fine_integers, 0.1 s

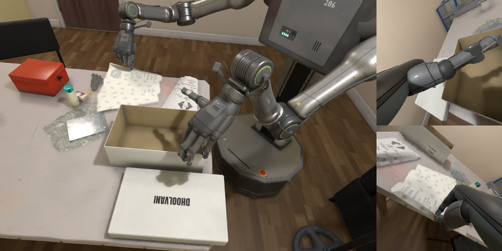R 602 -550 758, -2 -3 -100, 72 70 -3, 0, tips 18 51 146, 20 64 148, 8 54 74, -12 51 66, -26 50 61. L 703 82 877, 0 0 -100, -100 0 0, 82, tips 146 -24 50, 25 -124 148, 5 -124 149, -15 -125 145, -32 -83 130. Camera 997 336 1367, -46 -49 -74, -78 62 7
60152,-55029,75833,-12212,-28867,523,0,1786,5087,14608,1955,6428,14844,782,5380,7443,-1185,5105,6647,-2633,4968,6054,70300,8250,87710,22208,-22214,-46,8236,14620,-2413,5048,2506,-12408,14843,470,-12449,14910,-1494,-12528,14466,-3170,-8332,13015

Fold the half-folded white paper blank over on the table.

59874,-55109,76092,-12155,-29765,-1565,0,1786,3787,14708,1855,7328,14844,782,5180,8143,-1184,4905,7447,-2533,4868,6554,70269,8241,87739,22218,-22211,-19,8261,14620,-2413,5040,2506,-12407,14843,470,-12448,14911,-1495,-12528,14466,-2971,-8330,12994
